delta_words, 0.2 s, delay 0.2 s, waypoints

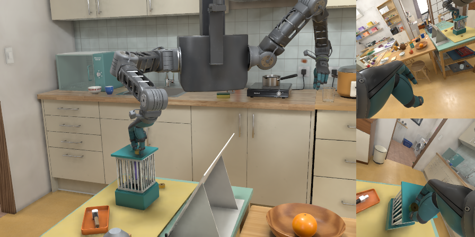R -155 415 1266, 1 100 0, -57 0 82, 10, tips 15 28 124, 15 64 125, 6 44 66, -10 41 57. L 707 313 1916, -17 98 1, 9 0 100, 23, tips 15 -20 124, 15 -73 125, 7 -43 74, -10 -40 66. Base. Camera 644, -1 23 97, 100 3 0

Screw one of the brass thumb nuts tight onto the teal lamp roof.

R right 2 cw 57 close 10t502511497i502489497m500501497r500501498 L down 1 tipleft 1 open 1t500500500i500500499m500500500r499500500 B500500500
